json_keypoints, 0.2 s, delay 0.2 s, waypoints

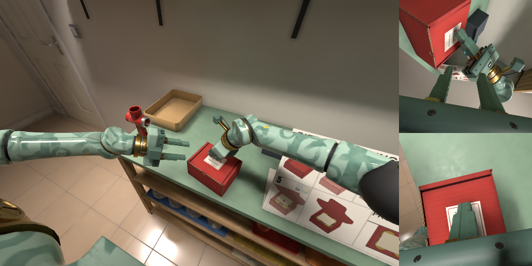R 523 161 106, 11 50 -86, 97 -23 -1, 0. L 430 229 185, 54 -76 -35, 44 -10 89, 40. Base. Head 25 43. Camera 140 36 582, 67 31 -68, 43 -90 0
{"right": {"points": [509.0, 101.3, 209.0, 512.9, 163.4, 106.0, 532.4, 158.7, 105.8]}, "left": {"points": [364.9, 320.9, 226.8, 443.1, 226.2, 211.6, 416.8, 232.3, 157.8]}, "base": [0.0, 0.0, 0.000], "head": [0.440, 0.744]}

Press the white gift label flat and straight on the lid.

{"right": {"points": [510.9, 101.4, 204.2, 515.4, 163.0, 100.9, 534.9, 158.3, 100.8]}, "left": {"points": [365.3, 320.2, 225.9, 443.4, 225.6, 210.6, 417.1, 231.6, 156.9]}, "base": [-0.2, 0.2, -0.001]}
